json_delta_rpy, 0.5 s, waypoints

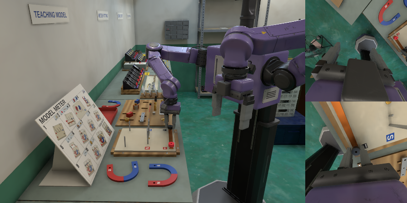R 380 -120 42, 0 0 -100, 73 -68 0, 26. L 463 315 277, 0 0 -100, 0 -100 0, 94. Base. Camera 947 730 558, -45 -82 -35, -87 49 -2

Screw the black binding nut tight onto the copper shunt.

{"right": {"position": {"x": 0.1, "y": 0.1, "z": -2.1}, "rotation": {"roll": 0.0, "pitch": 0.0, "yaw": -67.2}, "grip": 0.00}, "left": {"position": {"x": 0.7, "y": 0.0, "z": 0.2}}}
